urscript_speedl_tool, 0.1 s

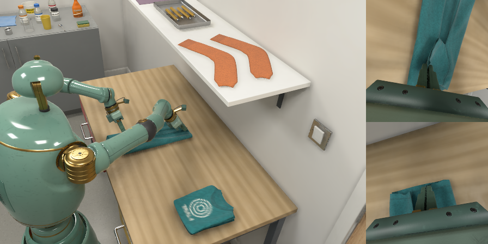R 44 1114 1349, 56 79 25, 40 0 -91, 2. L -270 1098 1294, 39 88 -26, 36 -41 -84, 3. Base. Camera 1142, 2 62 78, 100 -3 0

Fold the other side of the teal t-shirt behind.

speedl(in_tool([0.000, 0.000, 0.000, 0.00, 0.00, 0.00]), a=5) # right
rq_move(253) # right
speedl(in_tool([-0.003, 0.002, 0.006, -0.02, -0.03, -0.02]), a=5) # left
rq_move(251) # left
set_base([0.000, 0.000, 0.00])
